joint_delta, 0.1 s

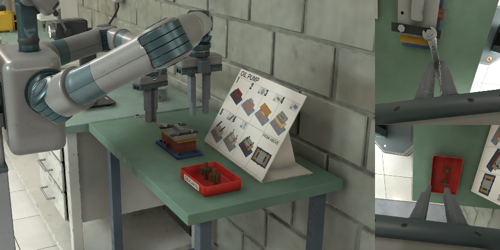R joints 138 53 -121 118 -62 87 147, 479 -302 244, 1 0 -100, 100 0 1, 30. L joints 95 37 -89 122 96 -90 14, 490 133 92, -2 -2 -100, -94 -33 3, 14. Torso joints 643. Camera -249 -1834 756, 39 87 -31, 91 -41 0

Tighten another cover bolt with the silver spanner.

R499499500498500500499500 L495499503472486490338487
